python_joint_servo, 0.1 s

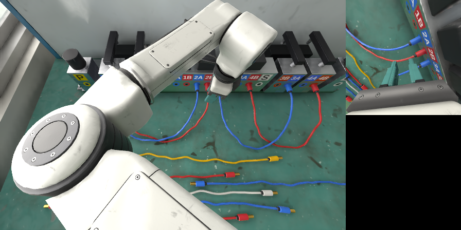R joints -63 77 95 108 -71 -89 61, 754 65 118, 7 6 -100, 96 -28 5, 30. Torso joints 587. Base. Head 0 67. Camera 500 195 543, 39 0 -92, 0 -100 0
arm.servo_j([-1.101, 1.347, 1.659, 1.882, -1.234, -1.551, 1.061])
arm.gripper.move(0.030)
torso.move(0.587)
base.move(0.000, 0.000, 0.000)
head.move(-0.001, 1.171)

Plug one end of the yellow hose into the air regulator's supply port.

arm.servo_j([-1.116, 1.342, 1.659, 1.897, -1.226, -1.571, 0.888])
